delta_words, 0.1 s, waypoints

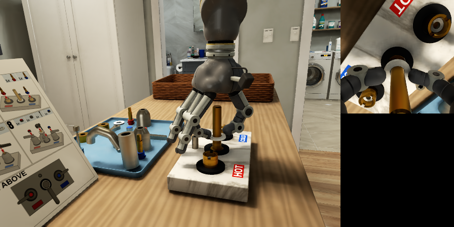R 98 207 514, -3 100 -1, -95 -3 -31, 30, tips 0 -28 158, 30 100 174, 0 26 161, -30 100 174. Base. Camera 1117, -1 28 96, 100 5 0

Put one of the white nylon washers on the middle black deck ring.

R down 19 near 1 tipleft 1 close 15t500502499i500501500m500495498r500500500 B500500500
